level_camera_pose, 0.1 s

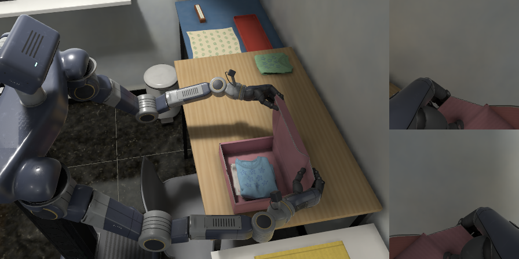R 337 904 561, 26 10 96, 96 -12 -25, 12, tips 15 33 125, 21 61 126, 4 60 125, -12 61 122, -28 63 109. L 289 905 842, 57 10 -82, -82 12 -56, 6, tips 15 -37 124, 21 -57 125, 4 -59 125, -13 -55 122, -27 -59 110. Base. Camera 1996, -1 78 63, 100 1 0
R584726390526510596596488475012t500500500i500500500m500500500r500500500l500500500 L572726461557510418418512444006t500500500i500500500m500500500r500500500l500500500 B500500500

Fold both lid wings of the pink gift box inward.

R584726390526510596596488476012 L572726461557510418418512444010t500501500i500497499m500499500r500494499l500496500
